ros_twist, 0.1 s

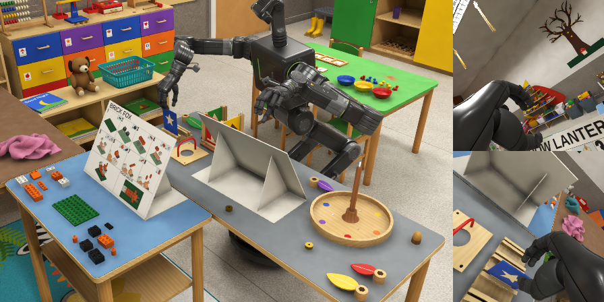R 556 -74 902, -4 -2 -100, 96 27 -4, 23, tips 15 28 124, 23 65 125, 6 66 125, -10 41 66, -21 39 59. L 442 475 1072, 67 37 -64, -56 -31 -77, 46, tips 15 -16 124, 24 -77 125, 6 -77 125, -10 -41 66, -22 -39 60. Base. Camera 1268 1744 1812, -41 -76 -51, -88 47 2

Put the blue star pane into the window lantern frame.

right_twist: {linear: {x: -0.002, y: 0.003, z: -0.070}, angular: {x: 0.00, y: 0.00, z: 0.00}}
right_gripper: {position: 0.020}
right_thumb: {thumb_x: 0.006, thumb_y: 0.032, thumb_z: -0.005}
right_index: {index_x: 0.000, index_y: 0.000, index_z: 0.000}
right_middle: {middle_x: 0.000, middle_y: -0.013, middle_z: -0.005}
right_ring: {ring_x: 0.000, ring_y: 0.000, ring_z: 0.000}
right_little: {little_x: 0.000, little_y: 0.000, little_z: 0.000}
left_twist: {linear: {x: 0.000, y: 0.000, z: 0.000}, angular: {x: 0.00, y: 0.00, z: 0.00}}
left_gripper: {position: 0.046}
left_thumb: {thumb_x: 0.000, thumb_y: 0.000, thumb_z: 0.000}
left_index: {index_x: 0.000, index_y: 0.000, index_z: 0.000}
left_middle: {middle_x: 0.000, middle_y: 0.000, middle_z: 0.000}
left_ring: {ring_x: 0.000, ring_y: 0.000, ring_z: 0.000}
left_little: {little_x: 0.000, little_y: 0.000, little_z: 0.000}
cmd_vel: {linear: {x: 0.000, y: 0.000}, angular: {z: 0.00}}
